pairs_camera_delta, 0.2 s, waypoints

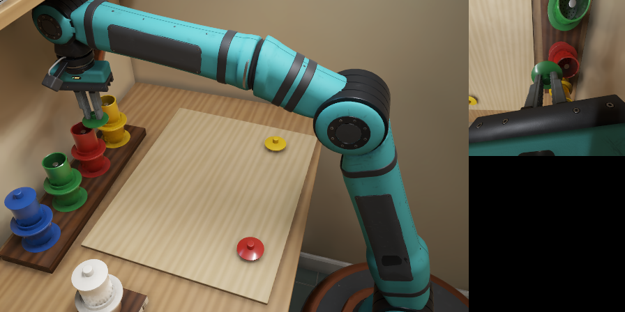R -311 -96 921, 1 72 69, -100 -4 6, 15. Camera 768, 0 -73 -69

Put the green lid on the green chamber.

position x=-42 y=+26 z=-48 rotation rx=-0.3 ry=-0.1 rz=+0.1 grip=-6
